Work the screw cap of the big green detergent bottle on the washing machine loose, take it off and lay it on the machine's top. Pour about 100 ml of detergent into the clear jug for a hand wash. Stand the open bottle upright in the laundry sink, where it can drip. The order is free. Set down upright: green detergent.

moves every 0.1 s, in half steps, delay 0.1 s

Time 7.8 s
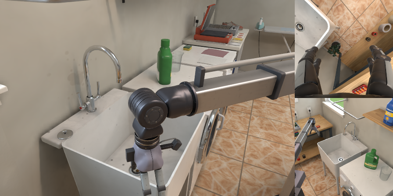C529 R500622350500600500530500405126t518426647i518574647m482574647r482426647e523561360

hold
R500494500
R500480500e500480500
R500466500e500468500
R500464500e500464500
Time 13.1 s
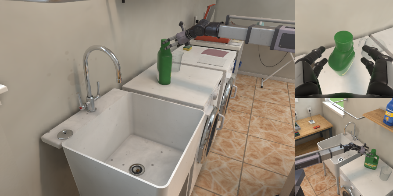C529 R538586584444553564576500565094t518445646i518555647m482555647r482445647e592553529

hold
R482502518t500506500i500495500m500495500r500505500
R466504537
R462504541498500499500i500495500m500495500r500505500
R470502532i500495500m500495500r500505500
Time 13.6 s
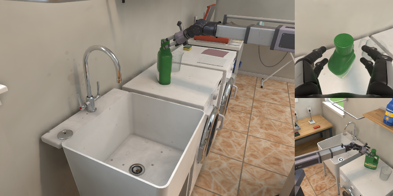C529 R534586589444553564576500565086t518450646i518551647m482551647r482449647e587554535

R477500527i500495500m500495500r500505500
R479502524t500501500i500495500m500495500r500505500
R486502517500500500500t500503500i500495500m500495500r500505500
Rt500504500i500495500m500495500r500505500
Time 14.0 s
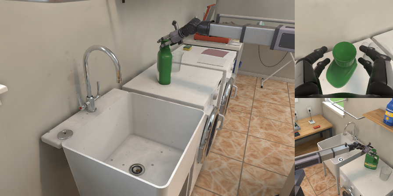C529 R529586594445554564576500565079t518451646i518546647m482546647r482454646e582553540

Rt500504500i500495500m500495500r500505500
Rt500503500i500495500m500495500r500505500
Rt500504500i500495500m500495500r500505500
Rt500505500i500495500m500495500r500505500
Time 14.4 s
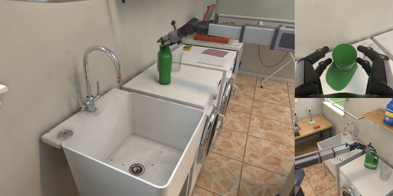C529 R528586595445554564576500565069t518456646i518541647m482541647r482460646e582553540

Rt500505500i500495500m500495500r500505500
Rt500505500i500495500m500495500r500505500
Rt500505500i500495500m500495500r500505500
Rt500505500i500495500m500501500r500505500
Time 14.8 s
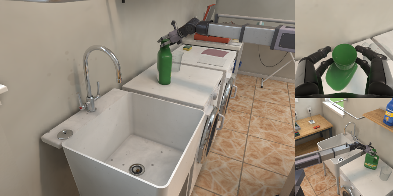C529 R529586595445554564576500565058t518462646i518535647m482537647r482465647e582553540

Rt500505500i500495500m500501500r500501500
Rt500505500i500499500r500499500
Rt500505500i500501500
Rt500505500i500500499
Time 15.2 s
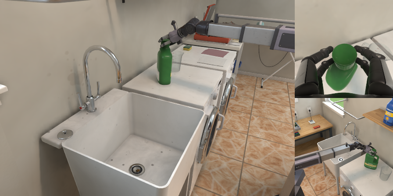C529 R529586595445554564576500565050t518468646i518533647m482538647r482465647e582553540

Rt500505500i500499500
Rt500501500i500498500m500498500r500502500
Rt500511497i500480496m500480496r500519496
Rt500523492i500464487m500463488r500536488
Rt500532487i500454479m500453481r500545480
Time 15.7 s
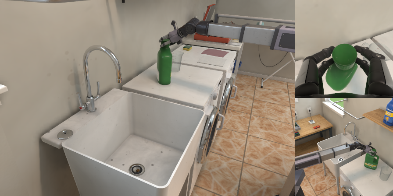C529 R528586595445554564576500565043t518472646i518531646m482535646r482468646e582553540

Rt500530487m500455481
Ri500457480
hold
hold
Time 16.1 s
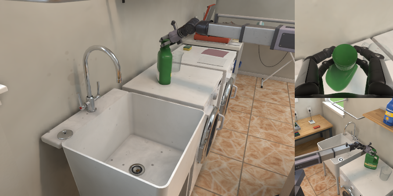C529 R528587595445554564576500566040t519474645i518530646m482535646r482469645e582553540

R500492500e501494498
R500482500e501484498
R500478500e501480498
R501480498e501488498
hold
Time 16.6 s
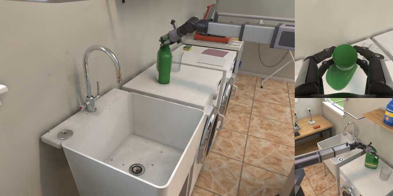C529 R528584595445555563576500565039t519475645i518530646m482535646r482469646e582551540

hold
hold
Rt500526489m500454480
hold
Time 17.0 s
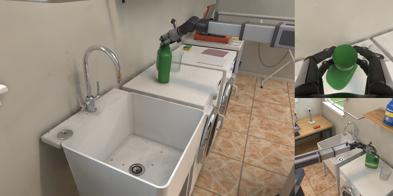C529 R528584595445554564576500565038t519475645i518530646m482535646r482469645e582551540

hold
R487496510500510500500
R469498524500522500500
R452500541500532500500
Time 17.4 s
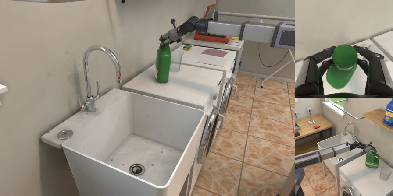C529 R526584597448554566579500562039t519475645i518529646m482535646r482469645e576551541

R446494548500534500500m500455481
R443492554500534500500
R444494560500534500500
R444498562500532500500m500454480
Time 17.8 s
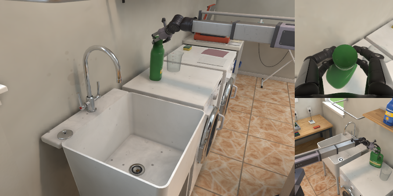C529 R515584608466555576591500541038t519475645i518529646m482535646r482469646e553550548

R443498564500528500500
R448496564500526500500
R452496565500524500500
R464496551500516500500
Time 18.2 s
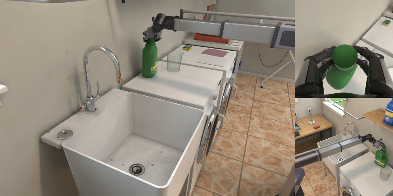C529 R503585623483556581598500521038t519475645i518529646m482535646r482469646e532550560

R474494536500510500500
R479494521
R480494514503500500500
R481496510503500500500
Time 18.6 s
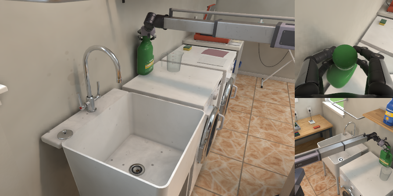C529 R497584630488556582599500514038t519475645i518529646m482535646r482469646e525549566

R485494505
R493492502t499526490m501455481
hold
R500494497
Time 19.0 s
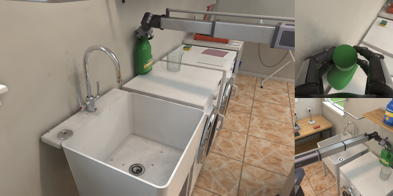C529 R494585632489556582599499514038t518475645i518529646m482535646r482469645e522550567

hold
hold
R503502497e504512495
R503512497e504522495
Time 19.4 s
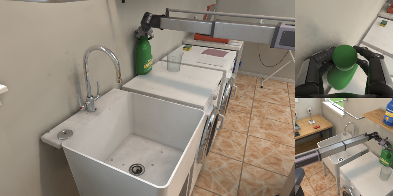C529 R494585632489556582599499514038t518475645i518529646m482535646r482469645e521550567

R503516497e504526495
R501510496e504518495
Re501510498
R494508498499500502500t500527489m500455482r500542482
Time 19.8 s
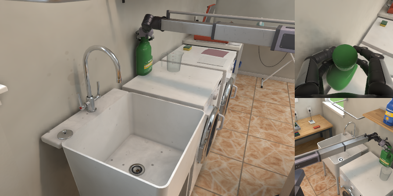C529 R494586632488555583599499515038t518475645i518529646m482535646r482469645e522553568

hold
hold
R495506496499490502500
R497506497499478502500
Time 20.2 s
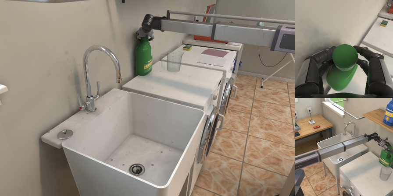C529 R494586632487555583599499516038t519476645i518529646m482535646r482469645e523553568

R500506497499466502500
R500506500500458500500
R504504501500454500500
R500504506500452503500
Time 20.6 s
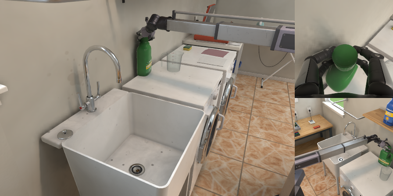C529 R495587631468556577592499539037t519476645i518529646m482535645r482469645e536553571

R496504505500450503500
R495504506500450503500
R496504507500448503500
R495504509500450503500
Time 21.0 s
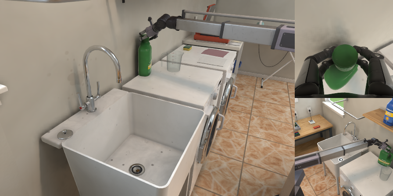C529 R495587631445556562574499567037t519476645i518529645m482535645r482469645e549553579

R495504509500450503500
R497504510500450503500
R497504510499450502500
R495504512499450502500
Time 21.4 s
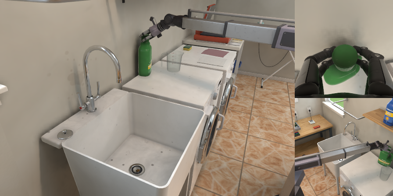C529 R495587631427556540548499588037t519476645i518528645m482535645r482469645e558553591

R495502512500450503500
R495502512499450504500
R495502515497450503500
R495502515499452502500
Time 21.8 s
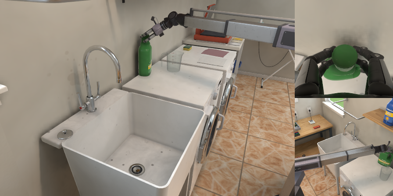C529 R495587631418556513515499599037t519475645i518528645m482534645r482468644e562553607

R494502513499452502500
R493502515499452502500
R494502516499450502500
R494502516499452502500
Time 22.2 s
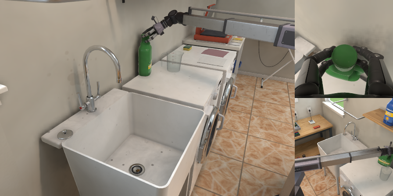C529 R495587630418556486482499598036t519475645i518528645m482534645r482468644e560553623

R493502515499460502500
R491502513497468500500
R491502513497480500500e482504540
Re492506522
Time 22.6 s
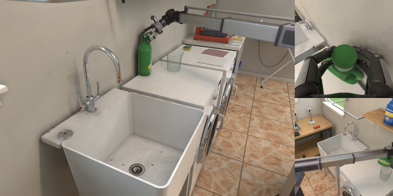C529 R495587631425556465457499590036t519475645i518527645m482533645r482467644e556553634

hold
R492504509
hold
hold
R492500509
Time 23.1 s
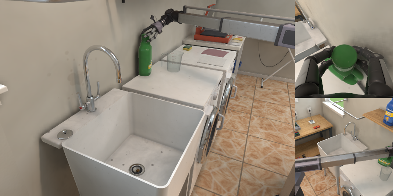C529 R495587631425556464456499590036t519475645i518527645m482533645r482467644e556553634

R492488509
R492478509
R492472506
R497474500
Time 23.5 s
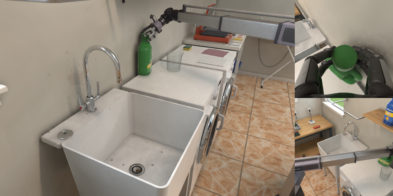C529 R494585632426557464456500590036t519476645i518527645m482534646r482468645e556549634

hold
R501490498
hold
hold
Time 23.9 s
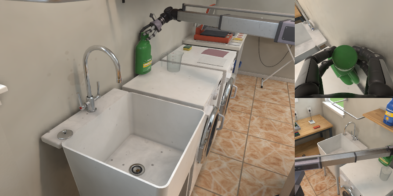C529 R494584632426556463456500590035t519476645i518527645m482534646r482468645e555549635

R517492483
R530494468500498503500
R542494451500492503500
R546496440500486500500m500455481
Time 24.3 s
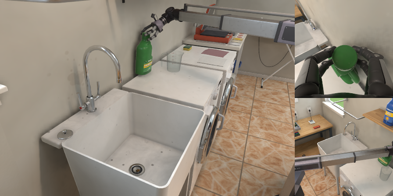C529 R499583626426556462453499588035t518476645i518527645m482534646r482468645e560549630

R539498436500474500500
R526500438500464500500
R517500449500456500500
R511500462500454500500
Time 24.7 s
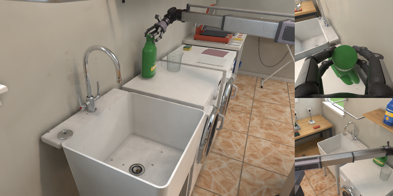C529 R505584613438557446434499575035t519476645i518527645m482534646r482468645e559549627

R508500475500460500500
R506500484500468500500
R504498493500482500500
hold
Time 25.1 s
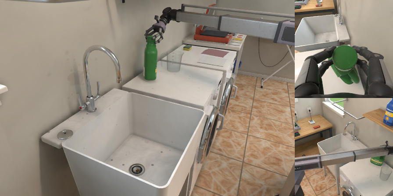C529 R506585609452557434419499559035t519476645i518527645m482534646r482468645e552549630

R503494500500498500500
hold
R504496501
R504502501e502508504
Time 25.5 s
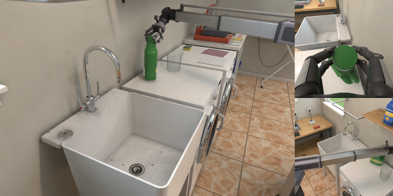C529 R506585609452557433418499558035t519476645i518527645m482534646r482468645e552549631

R503508500e502516504
R503510500e500518503
Re500512500
hold
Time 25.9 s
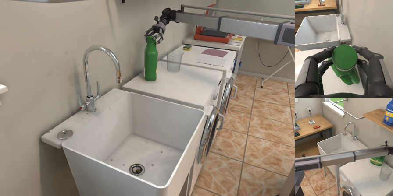C529 R507586608452557433418499558035t519476645i518527645m482534646r482468645e552551630

hold
R500498503500500500500
hold
R499498504
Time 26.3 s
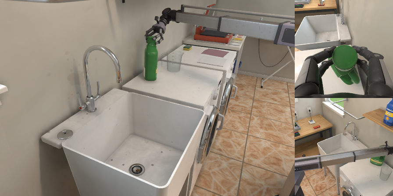C529 R507586608452557433418498558035t519476645i518527645m482534646r482468645e552551630

hold
hold
R502496501
hold
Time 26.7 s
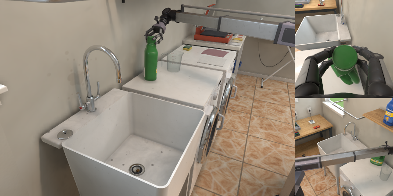C529 R507586609452557434418499558035t519476645i518527645m482534646r482468645e552550630

hold
Rt500525489i499461482m499455480r499543482
R500502500t500517494i499473490m499469490r499530491
Rt500504499i500493499m500492499r500508499
R500500500500500500500t500499500i500500501m500501500r500500501
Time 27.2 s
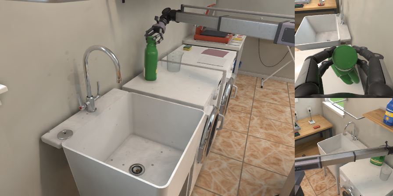C529 R507586608452557433418498558036t519476645i518528645m482534646r482468645e552551630

Rt500499500i500501500m500501500r500499500
Rt500499499m500502500r500499500
Rt500499499i500501499m500502500r500499500
Rt499491500i500507500m500507500r500494500
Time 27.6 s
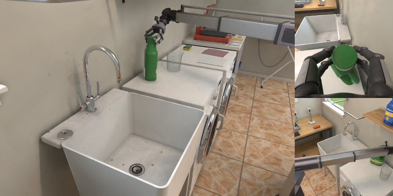C529 R506586608452557433418498558042t519472646i518530646m482537646r482465645e552551630

Rt499486500i500512500m500508500r500489501
Rt499485500i500512500m500506500r500488501
Rt500490500i500507500m500501500r500495501
Rt500498501i500502501m500498501r500502501
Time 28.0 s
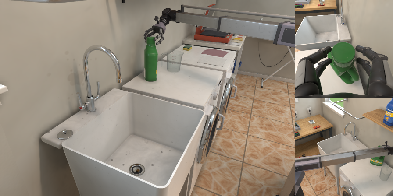C529 R507586609452557433418498558064t518459646i518539646m482543646r482456646e552551630

Rt500503501m500497500r500505500
hold
Ri500499500m500499500
hold
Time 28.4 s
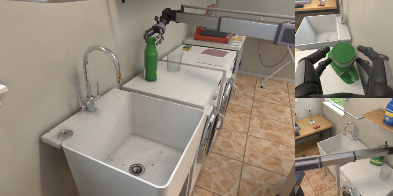C529 R507586608452557433418498558067t518459647i518542647m482541646r482458646e552551630

R500500500501506498500r500501500
R498502499500524497500
R500502494500544497500
R501502490498562499500
